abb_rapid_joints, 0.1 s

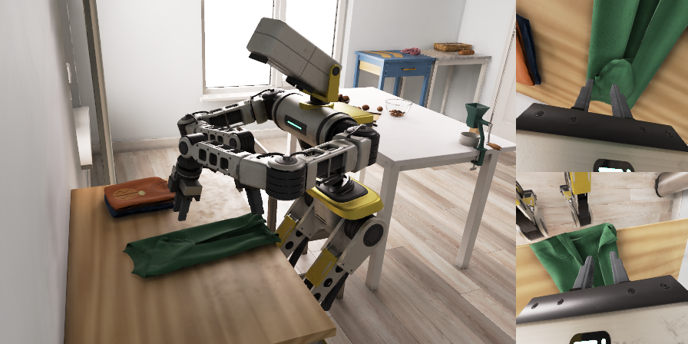R joints 72 23 -85 129 -106 75 -76, 254 46 81, -7 41 -91, 2 91 41, 29. L joints 90 21 -90 92 -95 77 -108, 479 9 110, 16 -18 -97, 1 98 -18, 32. Torso joints 292. Base. Camera 803 1041 710, -44 -80 -41, -88 47 3
T_ROB_R: MoveAbsJ [72.5,23.0,-84.7,128.9,-105.6,74.5,-75.7], vmax, fine, tool0;
T_ROB_R: g_MoveTo 28.9;
T_ROB_L: MoveAbsJ [90.0,21.3,-90.4,92.5,-95.4,77.1,-107.9], vmax, fine, tool0;
T_ROB_L: g_MoveTo 31.9;
Set_torso [291.6];
Set_base [0.0,0.0,0.0];

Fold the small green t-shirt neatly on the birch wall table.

T_ROB_L: MoveAbsJ [89.6,31.7,-88.4,100.7,-92.1,77.1,-110.6], vmax, fine, tool0;
Set_base [-0.1,0.0,0.0];
